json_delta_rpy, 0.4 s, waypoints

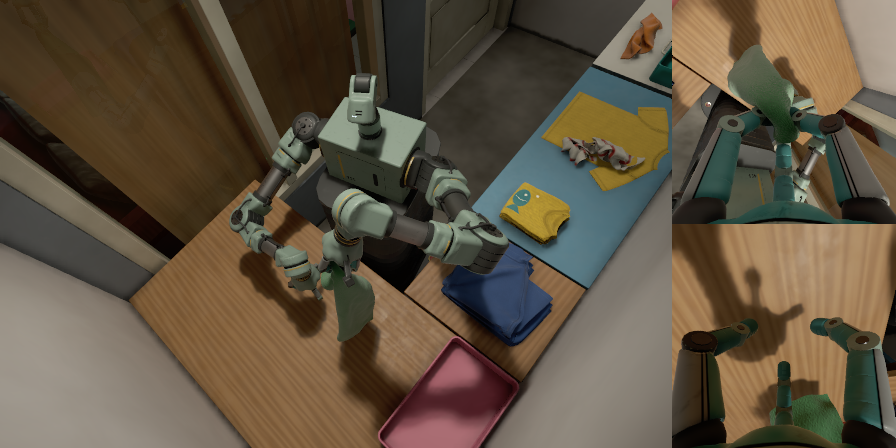R 434 -48 877, -3 -3 -100, -57 82 -1, 67, tips 0 -42 147, 36 21 147, -36 21 147. L 443 126 1291, 25 -26 -93, 87 -35 33, 4, tips 0 10 147, 8 -10 144, -6 -4 147. Base. Camera 674 439 2204, -32 -35 -88, -50 85 -16

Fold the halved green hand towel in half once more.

{"right": {"position": {"x": -3.0, "y": 1.5, "z": 5.4}, "rotation": {"roll": 0.6, "pitch": 0.1, "yaw": 3.2}, "thumb": {"thumb_x": 0.0, "thumb_y": -0.3, "thumb_z": 0.2}, "index": {"index_x": -0.1, "index_y": 0.0, "index_z": 0.1}, "middle": {"middle_x": 0.2, "middle_y": -0.2, "middle_z": 0.0}}, "left": {"position": {"x": -17.0, "y": 10.0, "z": 0.2}, "rotation": {"roll": 8.8, "pitch": -3.5, "yaw": -11.0}, "grip": 0.21, "thumb": {"thumb_x": 0.0, "thumb_y": -27.6, "thumb_z": -18.7}, "index": {"index_x": -25.1, "index_y": 19.8, "index_z": -22.0}, "middle": {"middle_x": 32.0, "middle_y": 19.0, "middle_z": -30.6}}, "base": {"forward": 0.1, "left": 0.0, "turn_left": 0.0}}
